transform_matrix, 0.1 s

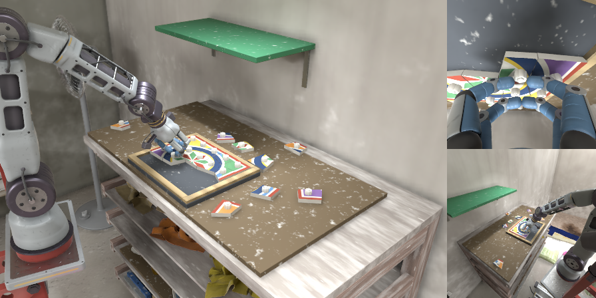R 770 59 63, 46 24 -86, -46 89 0, 17, tips 18 -17 130, 18 16 131, -18 8 130, -18 -7 130. Base. Camera 404 -1126 712, 36 81 -47, 91 -41 0
matrix: -0.763 -0.455 0.459 0.770 -0.388 0.890 0.238 0.059 -0.517 0.004 -0.856 0.063; gripper: 0.017; thumb: 0.018 -0.017 0.130; index: 0.018 0.016 0.131; middle: -0.018 0.008 0.130; ring: -0.018 -0.007 0.130
base: 0.000 0.000 0.000

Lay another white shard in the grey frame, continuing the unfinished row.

matrix: -0.776 -0.428 0.464 0.787 -0.366 0.904 0.221 0.059 -0.514 0.002 -0.858 0.083; gripper: 0.026; thumb: 0.018 -0.023 0.131; index: 0.018 0.022 0.131; middle: -0.018 0.016 0.130; ring: -0.018 -0.016 0.130
